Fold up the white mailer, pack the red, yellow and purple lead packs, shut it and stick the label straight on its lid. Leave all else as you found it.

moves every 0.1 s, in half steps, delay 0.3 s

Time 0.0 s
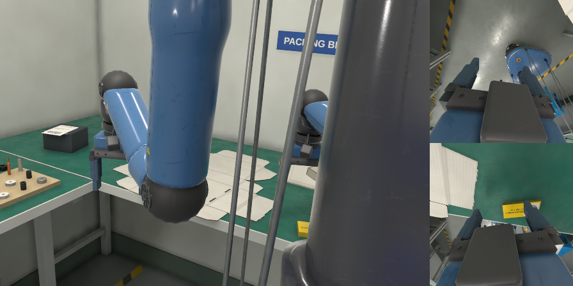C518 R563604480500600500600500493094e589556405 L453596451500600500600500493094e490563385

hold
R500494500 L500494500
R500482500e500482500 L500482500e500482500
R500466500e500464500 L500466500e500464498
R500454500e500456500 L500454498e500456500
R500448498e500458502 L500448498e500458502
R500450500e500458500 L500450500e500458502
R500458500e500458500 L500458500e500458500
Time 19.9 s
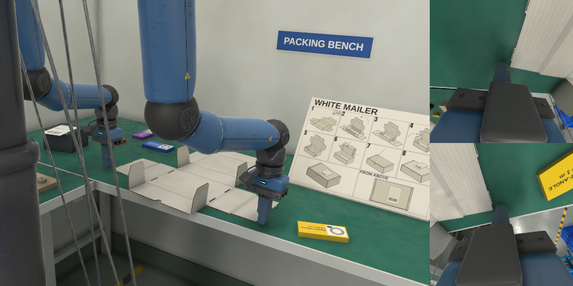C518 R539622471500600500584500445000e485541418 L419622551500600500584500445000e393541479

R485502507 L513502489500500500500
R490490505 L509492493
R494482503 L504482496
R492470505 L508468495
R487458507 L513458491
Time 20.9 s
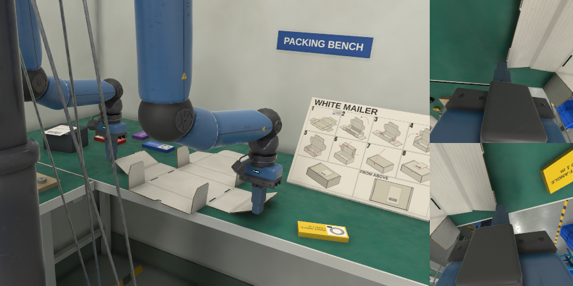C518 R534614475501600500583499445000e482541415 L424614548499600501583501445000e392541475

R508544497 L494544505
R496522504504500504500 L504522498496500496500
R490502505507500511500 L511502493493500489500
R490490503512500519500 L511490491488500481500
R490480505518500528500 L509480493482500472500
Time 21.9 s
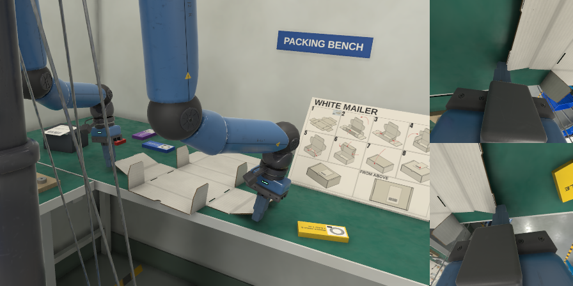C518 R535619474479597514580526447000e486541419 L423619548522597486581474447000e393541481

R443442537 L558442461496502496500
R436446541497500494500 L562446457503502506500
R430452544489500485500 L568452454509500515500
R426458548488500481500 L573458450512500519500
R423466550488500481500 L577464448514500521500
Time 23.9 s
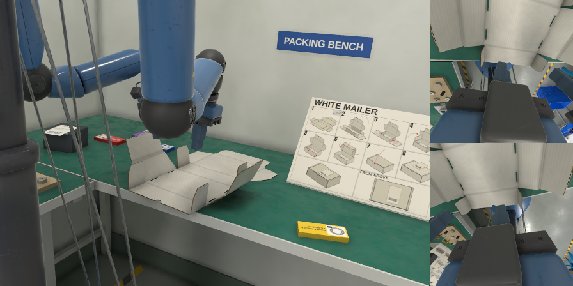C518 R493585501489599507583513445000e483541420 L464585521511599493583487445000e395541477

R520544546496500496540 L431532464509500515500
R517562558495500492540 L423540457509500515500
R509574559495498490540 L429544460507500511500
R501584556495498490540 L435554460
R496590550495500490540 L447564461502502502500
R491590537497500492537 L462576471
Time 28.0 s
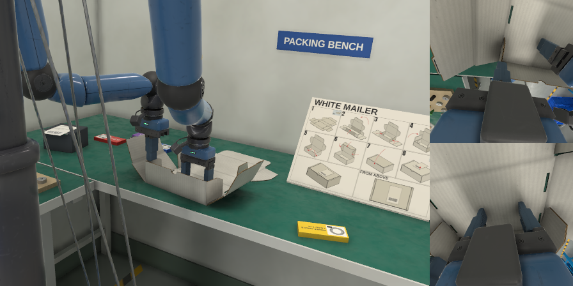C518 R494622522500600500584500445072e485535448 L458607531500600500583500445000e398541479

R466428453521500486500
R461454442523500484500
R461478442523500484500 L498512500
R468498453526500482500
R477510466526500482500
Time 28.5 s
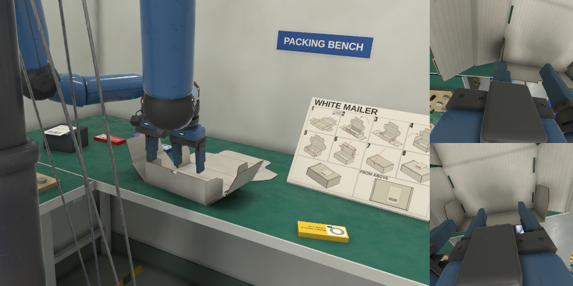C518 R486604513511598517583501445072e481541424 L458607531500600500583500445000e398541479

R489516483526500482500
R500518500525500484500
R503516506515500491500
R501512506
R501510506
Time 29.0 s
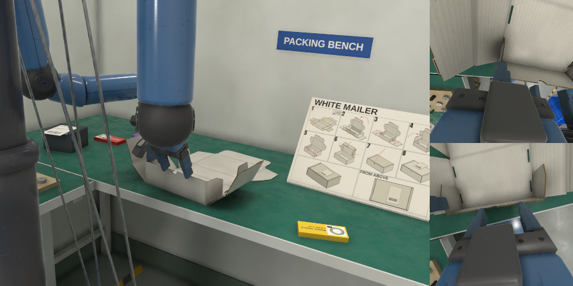C518 R481606505526588540583500445072e484540405 L458607531500600500583500445000e398541479

R502512504
R502512504500498502500
hold
hold
L498498502
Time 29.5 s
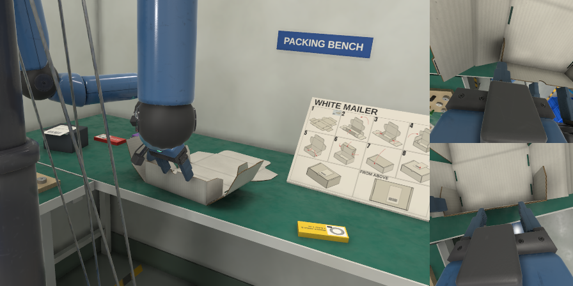C518 R481607506528586542583500445073e484540405 L458607531500600500583500445000e398540480

L501486508
L518482528
L528486547500502500500
L533488555
L533490555502500498500
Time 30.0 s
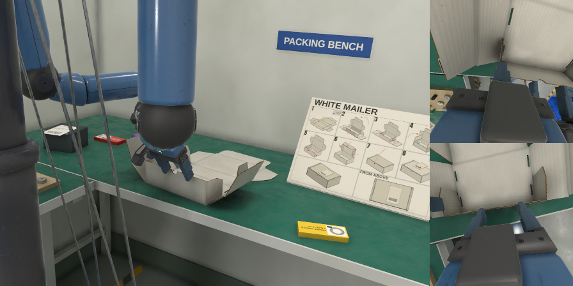C518 R481607506528586542583500445073e484541405 L459604534500600500583500445000e400540481

L532492551508500495500
L530496547515500491500
L528496547517500487500
L530496551515500487500
L542498566513500491500
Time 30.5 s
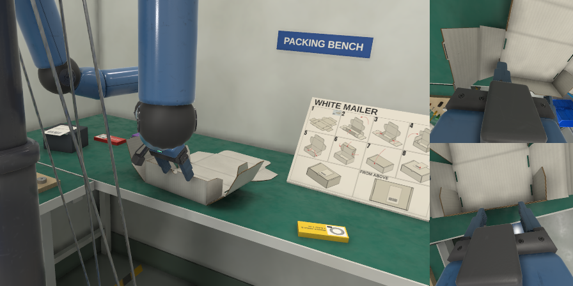C518 R481607506528586542583500445073e484540405 L468602548503600506583501444000e408538490

L555502583511500493500
L561506590
L559512585502500498500
L548528570
L532542549
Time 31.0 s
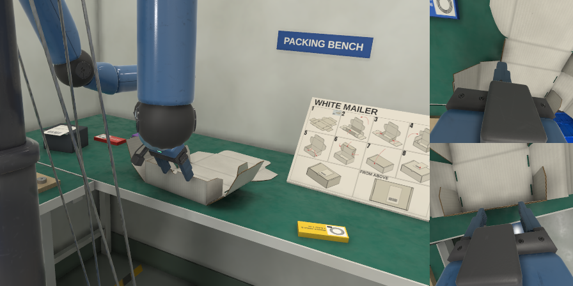C518 R481607506528586543583500445073e484540405 L480602567511598516583500444000e419532501

L514552521
L502552502
L493536491
L489512487
L487492483
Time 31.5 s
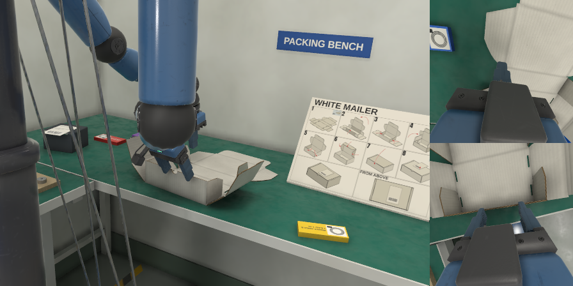C518 R481607506528586542583500445073e484540405 L488613577511598517583500444000e432519516

L486476479
L480472470
L477472464
L470478457
L468482453
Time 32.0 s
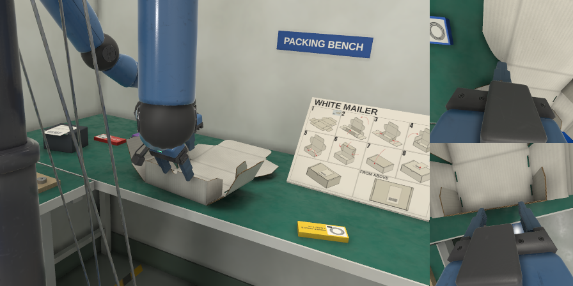C518 R481607506528586542583500445073e484540405 L485609573512598518583500444000e425527508

L466492449
L466502447
L468512449496500504500
L470520451492500505500
L474526458489500507500
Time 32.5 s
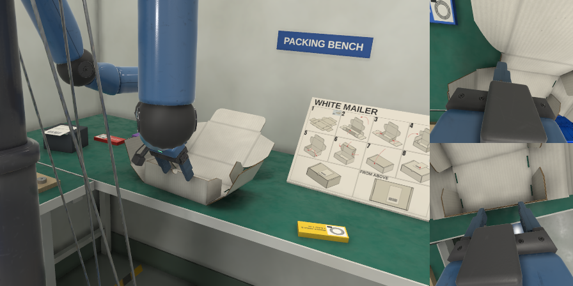C518 R481607506528586543584500445072e484540405 L478603561513597519583500444000e414535495

L477526464487500509500
L477524464485500511500
L473518462483500511500
L471514459483500511500
L473514462485500511500
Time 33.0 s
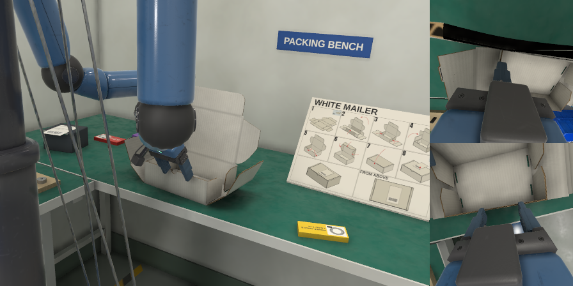C518 R481607506528586543584500445072e484540405 L471606550506599510583501445000e409538490

L480516474489500507500
L489518487
L496516498
L498518500
hold
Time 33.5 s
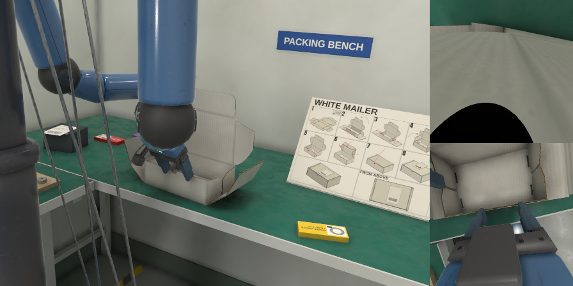C518 R481607506528586543584500445072e484540405 L466609542500600501583500444000e408538489

hold
hold
R502496504498500502478
R508480505
R539464513500500500500
R573458518502498498500
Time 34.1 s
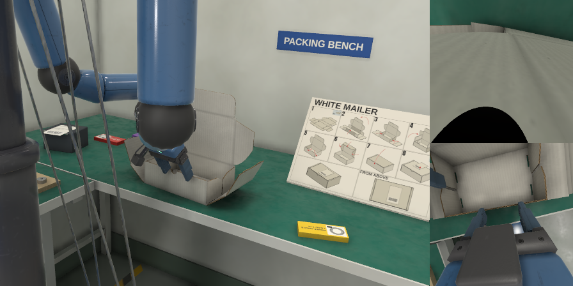C518 R481606506528586543584500445072e484540405 L466609543500600501583500445000e408538489

R589456518504498498500
R593458514
R594464506502500500500
R595468498502500502500
R597470494502500502500
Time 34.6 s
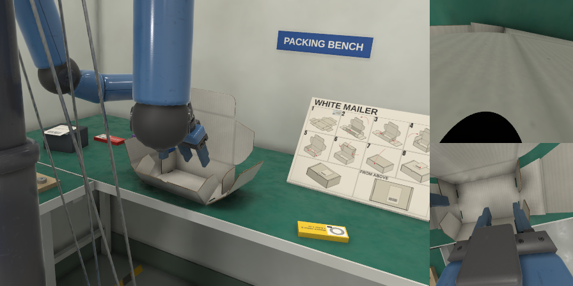C518 R500595509527585545584501446050e481540404 L466609543500600501583500445000e408538489

R597472494504500502500
R594478486504500504500
R590482478505502508500
R587490467507502511500
R582504457509500513500
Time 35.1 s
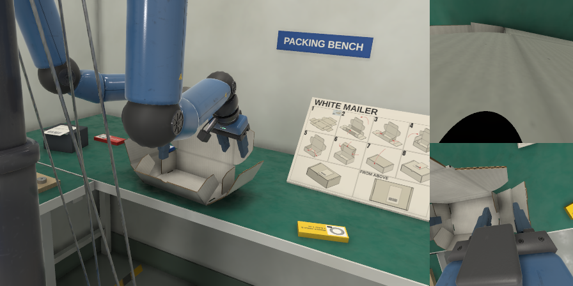C518 R526587507524585548584506447050e478541407 L466609543500600501583500445000e408538489

R572532456509500517500
R557560465507500517500
R529582484505500510500
R500588504506502505500
R466556523504502502500
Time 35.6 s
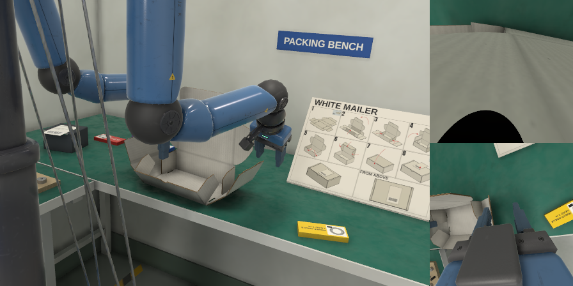C518 R546592496511583555582523448050e479541413 L466609543500600501583500445000e408538489

R443516537
R436492543
R438480543
R438478543
R438482543
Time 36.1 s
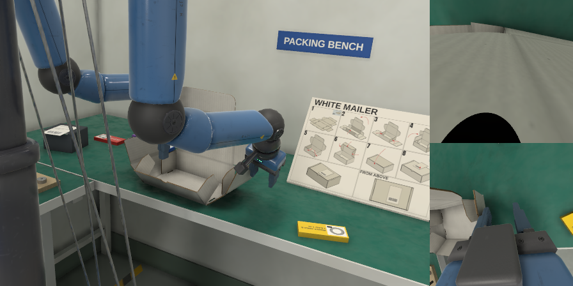C518 R537603502510582557581526448050e478541411 L466609543500600501583500445000e408538489

R442492541
R449500538
R455508532498498500500
R459518529498498498500
R464530527495500492500
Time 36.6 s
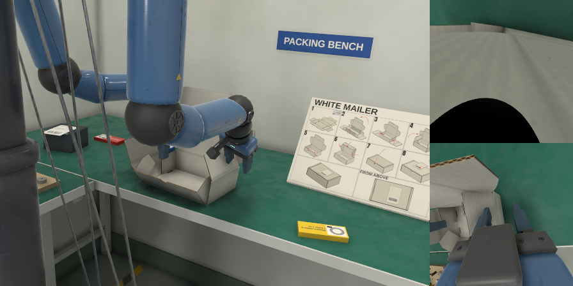C518 R521599513510582557581526448049e479541409 L466609543500600501583501445000e408538489

R470540523491500487500
R479546516487500483500
R485560513483500483500
R501504510498500500500 L501506510498500500500 B500500500
R503506510499500506500
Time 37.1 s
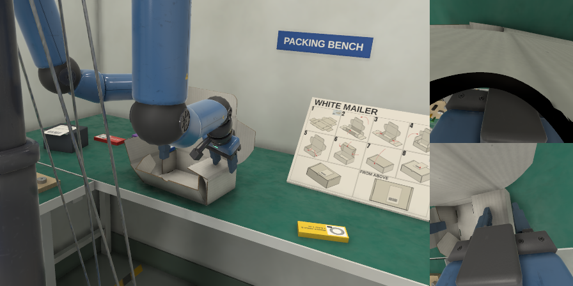C518 R514603517520582553583515446047e481541412 L467609542500600502583501444000e408538489

R507508517498500498497
hold
hold
hold
hold
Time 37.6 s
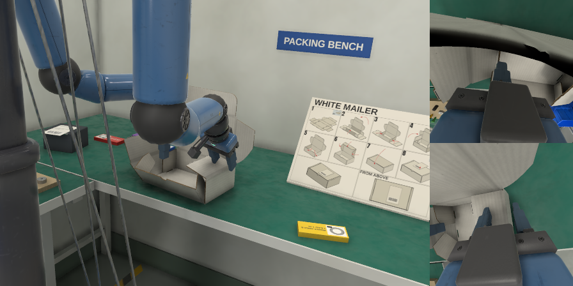C518 R514602519520582553583514446049e481541412 L466609543500600501583500444000e408538489

R502510498
hold
hold
L502504502
L502508502
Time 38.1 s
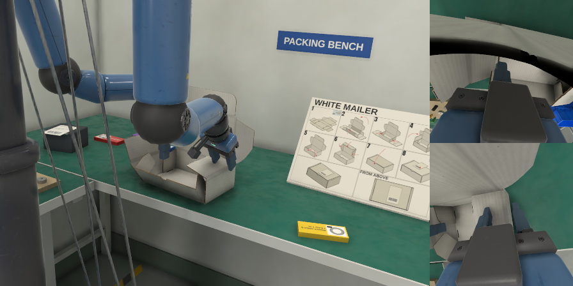C518 R514602519520582554583515446047e481541412 L466609543500600501583500444000e408538489

R492496479494500497500 L502512502
R474480454489500493500 L502512504
R457476440485500491500 L502512504
R447482439485500493500
R441490443486500495500
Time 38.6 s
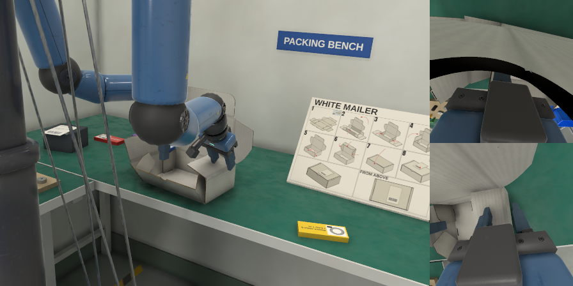C518 R511599514522583551583511446047e480541407 L466610542500600501583500444000e408538489

R436498448488500495500
R432506454492500495500
R427510460494500497500
R427518464
R428528470
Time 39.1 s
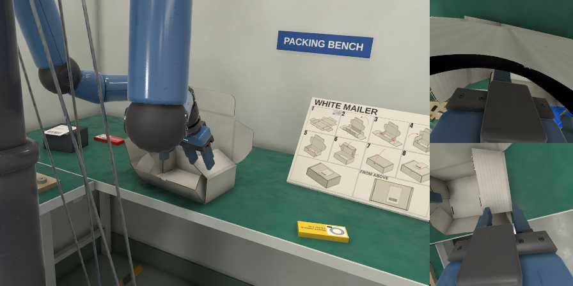C518 R494597499528586542583500445047e483539395 L466610542500600501583501444000e408538489

R434544476
R441556487
R454568500
R471574512
R494554524
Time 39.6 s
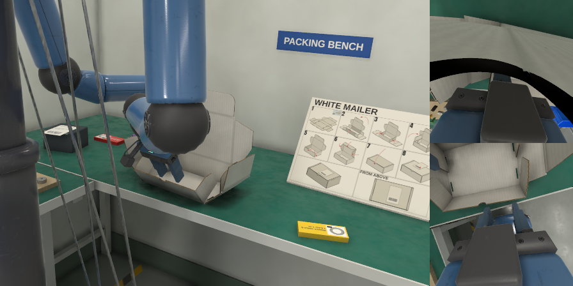C518 R475606491529586541583499444047e490539395 L466610542500600501583501444000e408538489

R513522533
R523498538
R525486538
R523482536
R521484534
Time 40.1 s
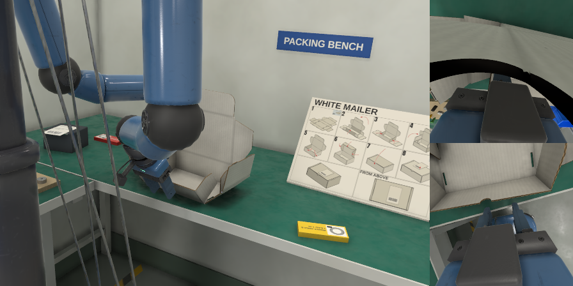C518 R474616497528587541583499445047e486540403 L466610542500600501583500444000e408538489

R518488528
R514490523
R510492519
R509496513
R505500508
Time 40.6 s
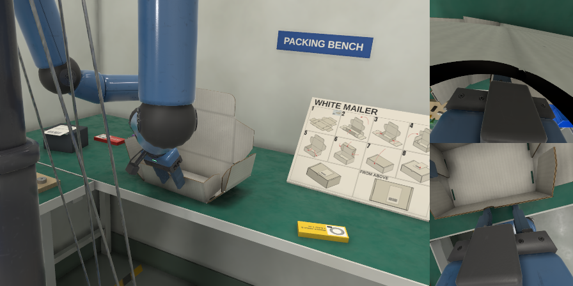C518 R479612504528587541583499445047e484541407 L467610542500600501583500444000e408538489

hold
hold
R503502506
R505502508 L500510504498500502500
R505500510 L500506504492496505500
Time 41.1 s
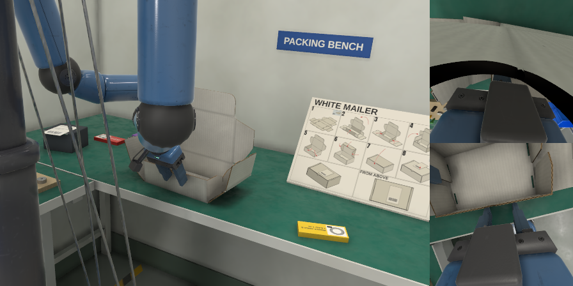C518 R480612506528587541583499445047e484541407 L467610542501600501583500444000e408538489

R505500510 L495504506485494509500
L491504509489496507500
L487504509
L485504509
L483506507500498500500
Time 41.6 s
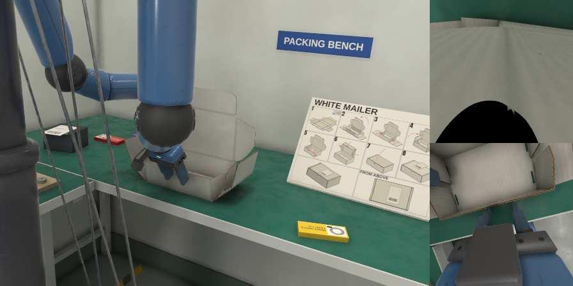C518 R481612507528587541583499445047e483541408 L466610543496600495585500447000e411537492

L490508503506498497500
L496512500511500493500
L500514496
L503516494
L501518494
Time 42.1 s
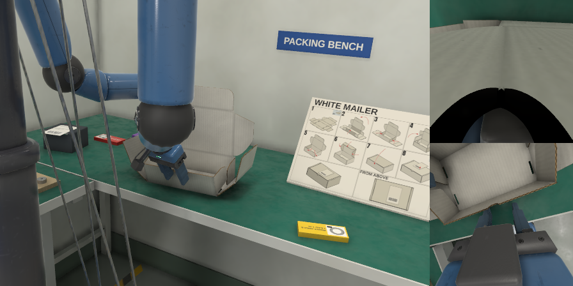C518 R481612507528587541583499445047e483541408 L464610545499600499585500447000e408538490

L501518494498500500500
hold
hold
R500496504513492493500 L502516496496494502500
R501492508525484486500 L504514496496488502500
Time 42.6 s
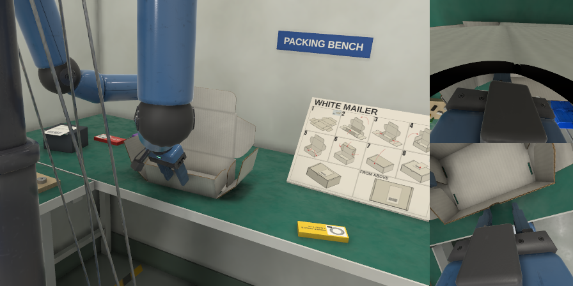C518 R481612507528587541583499445047e483541409 L464610545500600502585501447000e408538489

R501488506529482486500 L506514497496488500500
R504488504529484486500 L508514497496488500500
R506488505527484486500 L508514497496486500500
R506488505523486488500 L506514497496488498500
R507490507514492495500 L506514497496494498500
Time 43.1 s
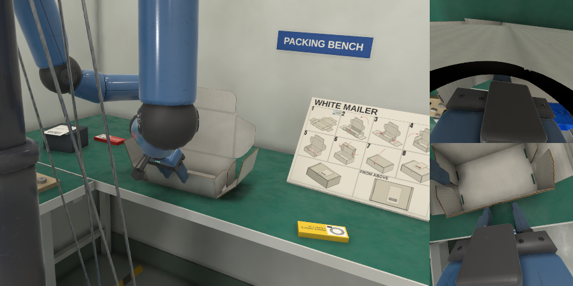C518 R480609508531573561589500455047e486540401 L465610545499600501590501456000e409538490

R507494511502498500500
R510496519490500503500
R512496523479500508500
R512500523473500512500
R512504521471500512500
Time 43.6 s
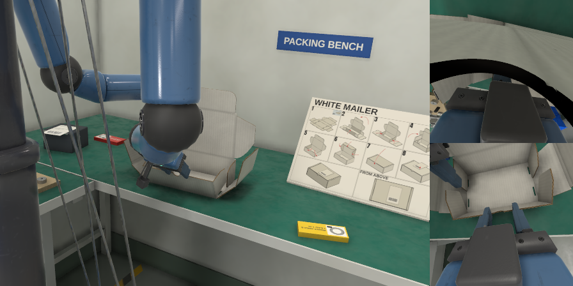C518 R482606511529567569592500461047e486539399 L465610545499600501592501461000e409538490

R509508513471500514500
R506510505473502514500
R504514502481502508500
R504516504
R504520504
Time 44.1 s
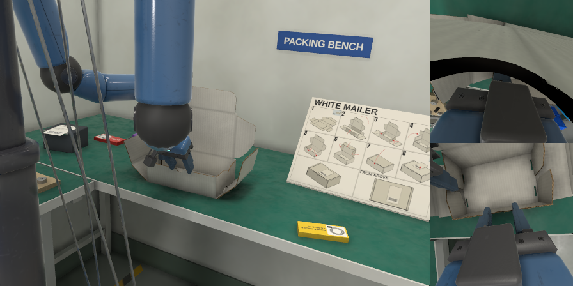C518 R483606514520585549592500461047e483541408 L465610545499600501592501461000e409538490

R506524505 L506512497
L506508499490500501500
L504504502484500505500
L499504508486500503500
L493504509
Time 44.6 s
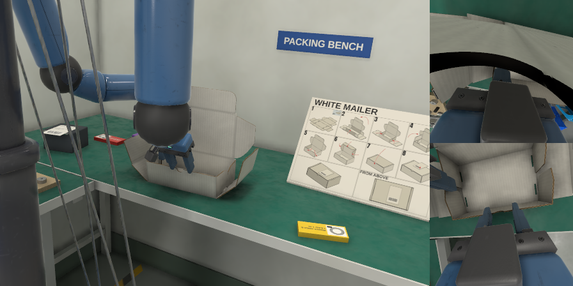C518 R483606515520586547592500461047e482541410 L465610544499600499592501461000e410537491

L489504511
L485506513502500500500
L489510511508500499500
L495514508512500497500
L500516504
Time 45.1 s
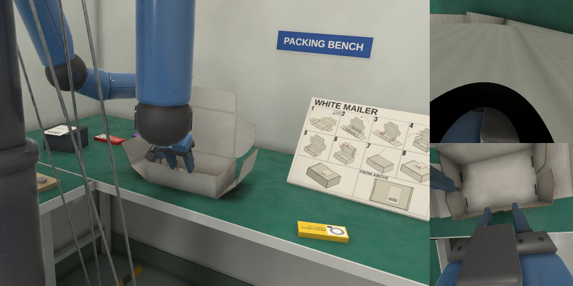C518 R483606515520586548592500461047e482541410 L463610545498600494592500461000e410537493

L502516502502500500500
L502518502
L502518502
hold
L504516502
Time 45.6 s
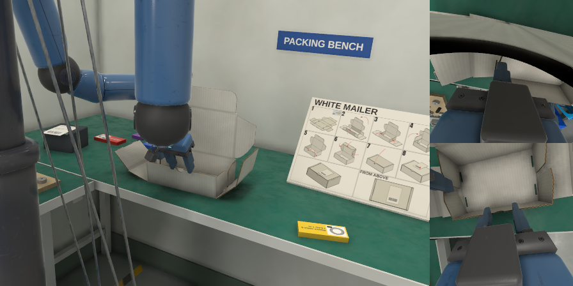C518 R483606515520586548592500461047e482541410 L463610545500600501592500461000e408538490

hold
hold
hold
hold
hold
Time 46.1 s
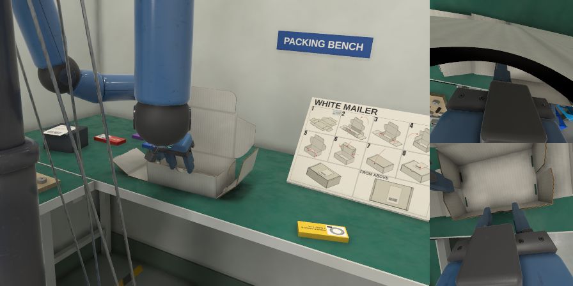C518 R483606515520586548592500461047e482541410 L463611545499600501592501461000e408538490

hold
R504522502 L504508504
R504518504 L503502506
R504516504 L505498510
R506514505 L509492517
R506512505 L510488521
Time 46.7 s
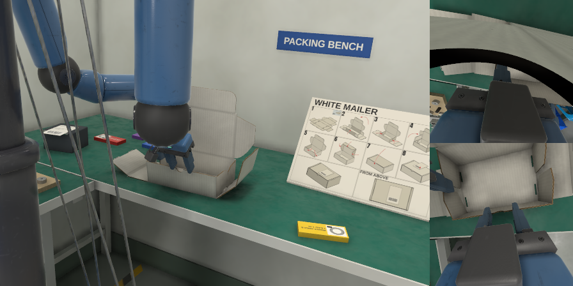C518 R483606515520586547592500461047e482541410 L463610545499600501592501461000e408538490

L510490523
R505512506 L506498519
R505512508 L501504510
R507512509 L498512504
R505514506 L496516498
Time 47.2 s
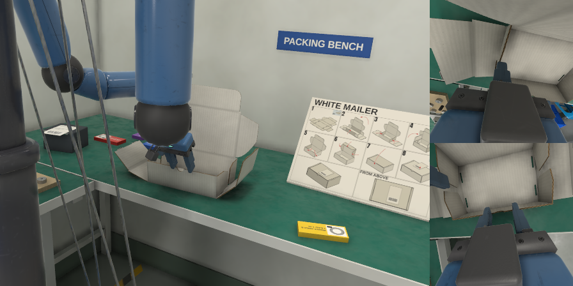C518 R484605515520586547592500461047e482541411 L464607548499600500592500461000e410537492

R506514505498500500500 L497518494
L501518494
R504514502 L504518496
L508516497
L508518497
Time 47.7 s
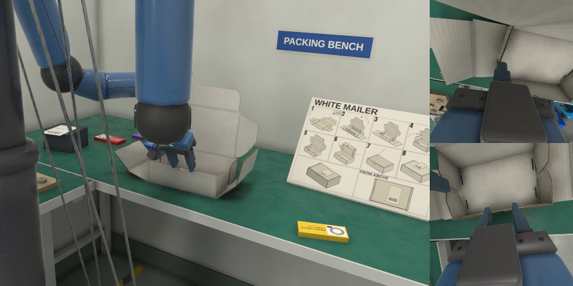C518 R484605517520586547592500461047e482541412 L463609546499600500592501461000e408538491

L506522497498500500500
L504522498
L504524498
hold
hold
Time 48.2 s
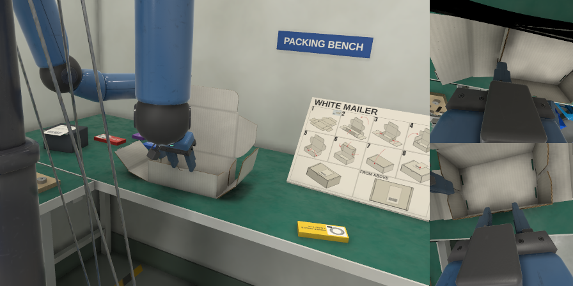C518 R484605517520586547592500461047e482541412 L464609546500600501592501461000e409538491

hold
L498516502
L498512504
L494510505
L489512507
L492514505
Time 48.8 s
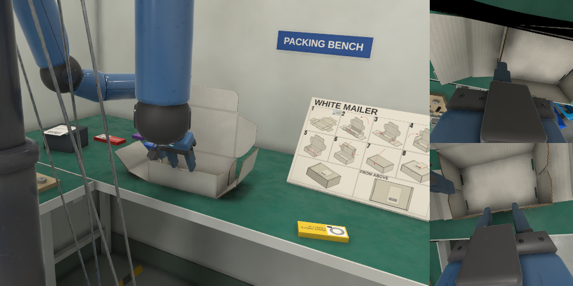C518 R484605517520586547592500461047e482541412 L464609545500600501592501461000e409538490

L496516502
L498518498
L500520496
L503522494
L507522493
